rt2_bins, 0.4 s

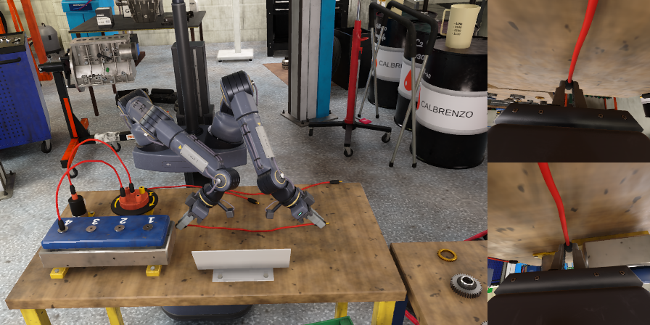R 538 24 40, 1 -70 -72, 100 -3 3, 13. L 542 468 34, -3 68 -73, -100 -4 0, 13. Base. Camera 1620 276 865, -87 -3 -49, -1 100 -5

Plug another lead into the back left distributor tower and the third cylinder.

0 126 127 173 150 96 93 255 129 123 148 94 121 135 255 128 128 128
